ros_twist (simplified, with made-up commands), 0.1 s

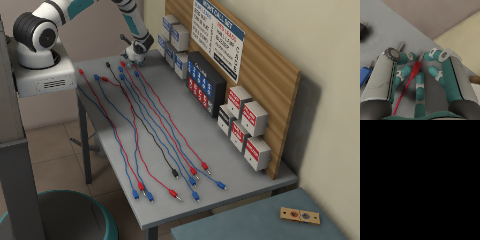R 555 454 28, 0 71 -71, 95 -22 -22, 38, tips 0 -27 147, 26 -9 147, 16 22 147, -15 21 147, -25 -9 146. Base. Camera -97 -1507 1201, 34 72 -60, 92 -40 5

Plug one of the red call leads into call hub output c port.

twist: {linear: {x: 0.003, y: -0.006, z: -0.008}, angular: {x: 0.00, y: 0.00, z: 0.00}}
gripper: {position: 0.020}
thumb: {thumb_x: 0.000, thumb_y: 0.000, thumb_z: 0.000}
index: {index_x: 0.000, index_y: 0.000, index_z: 0.000}
middle: {middle_x: 0.000, middle_y: 0.000, middle_z: 0.000}
ring: {ring_x: -0.003, ring_y: -0.002, ring_z: -0.009}
little: {little_x: 0.001, little_y: -0.001, little_z: -0.009}
cmd_vel: {linear: {x: 0.000, y: 0.000}, angular: {z: 0.00}}
